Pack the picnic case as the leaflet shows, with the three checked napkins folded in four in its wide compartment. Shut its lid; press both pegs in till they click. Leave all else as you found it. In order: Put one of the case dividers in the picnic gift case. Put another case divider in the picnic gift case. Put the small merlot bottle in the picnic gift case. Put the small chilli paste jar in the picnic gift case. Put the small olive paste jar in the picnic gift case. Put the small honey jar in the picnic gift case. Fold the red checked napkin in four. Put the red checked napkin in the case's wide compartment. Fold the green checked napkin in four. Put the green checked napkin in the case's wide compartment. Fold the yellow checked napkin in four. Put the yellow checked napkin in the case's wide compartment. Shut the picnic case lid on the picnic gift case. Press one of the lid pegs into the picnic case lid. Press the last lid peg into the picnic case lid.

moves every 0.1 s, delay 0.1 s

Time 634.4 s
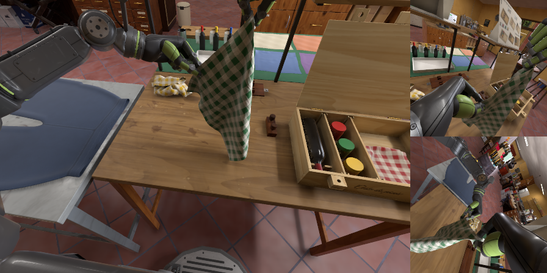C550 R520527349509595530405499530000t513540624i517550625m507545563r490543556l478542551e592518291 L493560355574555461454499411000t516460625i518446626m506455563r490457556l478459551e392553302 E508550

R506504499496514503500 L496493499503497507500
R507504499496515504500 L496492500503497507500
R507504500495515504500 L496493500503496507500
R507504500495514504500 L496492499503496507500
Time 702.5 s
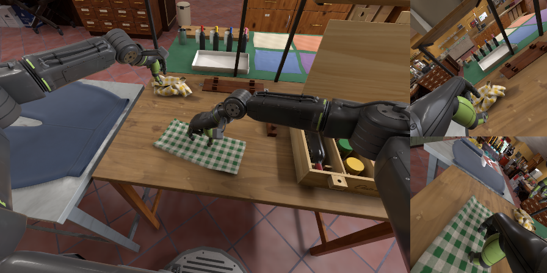C550 R494624353498600501408498539032t515515625i515579625m507544575r490540566l479539560e579559304 L458594403509598520479521404022t515478625i515428625m507456575r491459566l479460559e401548310 E508550

R501502499
hold
R501501499
R501502499
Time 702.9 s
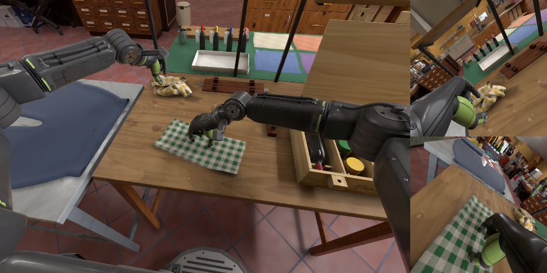C550 R494626353498600501408498539032t515515625i515579625m507544575r490540566l479539560e579560304 L458594403509598520479521404022t515478625i515428625m507456575r491459566l479460559e401548310 E508550

R500502499
R501499499
hold
R501499499
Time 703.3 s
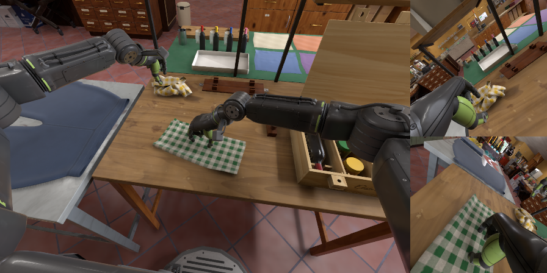C550 R494626353499600501408498539032t515514625i515579625m507544575r490540566l479539560e579560304 L458594403509598520479521404022t515478625i515428625m507456575r491459566l479460559e401548310 E508550

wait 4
R500501498
R500502498t500500499
R501503498
R501503499
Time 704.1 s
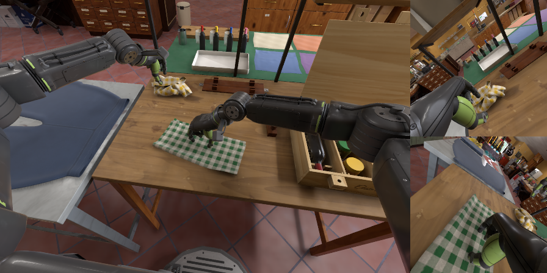C550 R493626353498600501408498539032t514514624i515579625m507544575r490540566l479539560e579560304 L458594403509598520479521404022t515478625i515428625m507456575r491459566l479460559e401548310 E508550

Rt501500500
hold
R501503498t501501501
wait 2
Ri500499500
Rt500505500i500495500
hold
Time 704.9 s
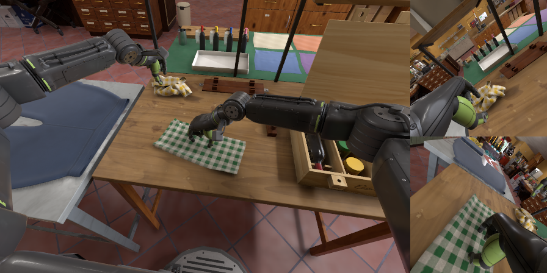C550 R494626353499600501408499539033t515514624i515579625m507544575r490540566l479539560e578560305 L458594403509598520479521404022t515478625i515428625m507456575r491459566l479460559e401548310 E508550

Ri500495500
R501503499i500495500
Ri500495500
Rt501500500i500495500
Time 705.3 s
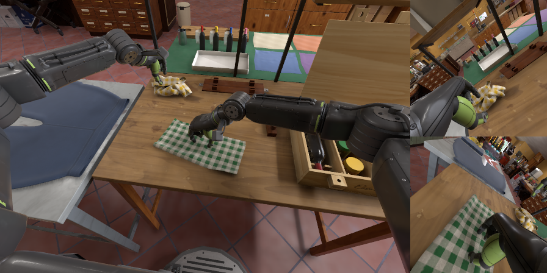C550 R494626353499600501408499539029t515515624i515573625m507544574r490540566l479539560e578560305 L458594403509598520479521404022t515478625i515428625m507456575r491459566l479460559e401548310 E508550

Ri500495500
Ri500495500
Ri500495500
Rt500501500i500495500
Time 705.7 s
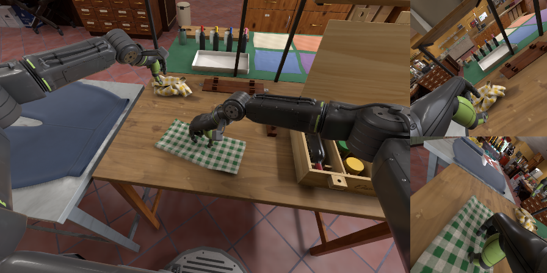C550 R493626353499600501408498539027t515514624i515567626m507543574r490540566l479539560e578560305 L458594403509598520479521404022t515478625i515428625m507456575r491459566l479460559e401548310 E508550

Ri501494500
Ri501494500
Ri501493499
Ri501492499
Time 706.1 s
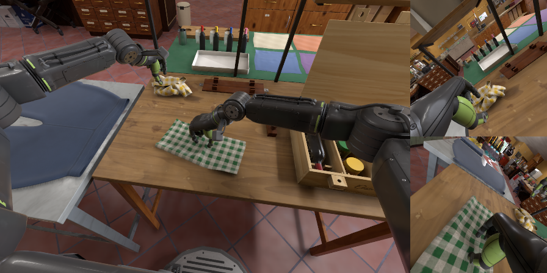C550 R493626353498600501408498539025t515513624i515563626m507543574r490540566l479539560e579560305 L458594403509598520479521404022t515478625i515428625m507456575r491459566l479460559e401548310 E508550

hold
Ri500495500
Ri500496500
Ri500496500
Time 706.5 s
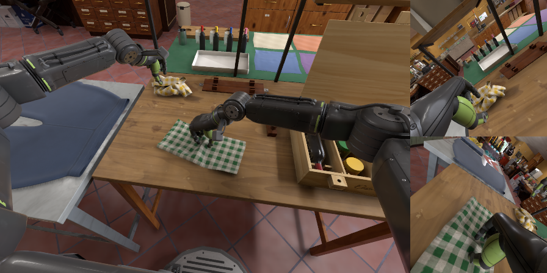C550 R493626353499600501408498539021t515514624i516556626m507543574r490540566l479539560e579560305 L458594403509598520479521404022t515478625i515428625m507456575r491459566l479460559e401548310 E508550

R501504498i501495499
Ri501494499
hold
R502503498i500497499
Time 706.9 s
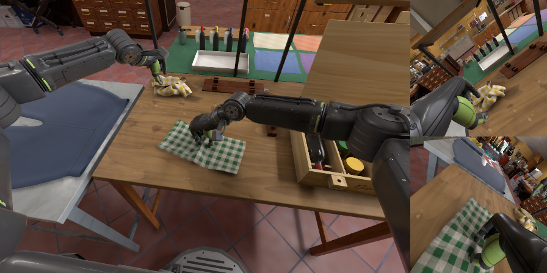C550 R493626353499600501408498539018t515514624i517551625m507543574r490540566l479539560e578560305 L458594403509598520479521404022t515478625i515428625m507456575r491459566l479460559e401548310 E508550

Rt500504500
Rt501508500i501497499m500500499l500500499
Rt501512499i501494498m500500497r500500497l500500497
Rt501514499i501493498l501500497
Rt501512499i501493498m500500497r500500497
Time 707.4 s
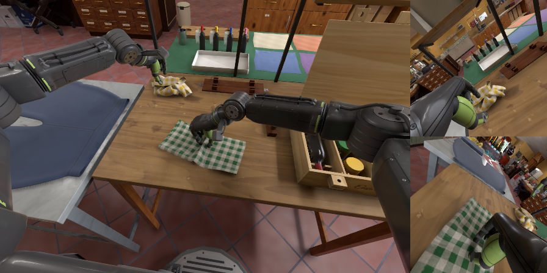C550 R494626353499600501408499539012t515518624i518546624m507544573r490540565l478539558e579560305 L458594403509598520479521404022t515478625i515428625m507456575r491459566l479460559e401548310 E508550

Rt501509499i501495498m500500497r500500497l501501498
Rt501510498i501494497m500500497l501500498
Rm500500497r500500497l500500498
Rt501509499m500500497r500500497l500500498
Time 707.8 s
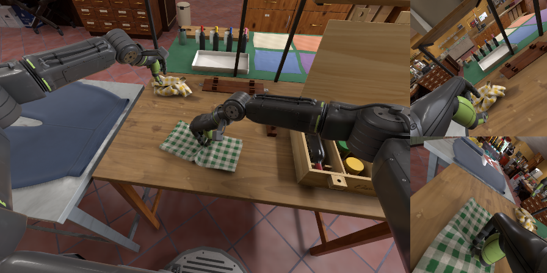C550 R494626353499600501408498539003t515525624i518541622m507544569r490540561l479540555e579560305 L458594403509598520479521404022t515478625i515428625m507456575r491459566l479460559e401548310 E508550

R501503498t501509499m500500497l500500498
R501504498m500500497r500501497l500501498
Rm500500497l500501498
Rm500501498
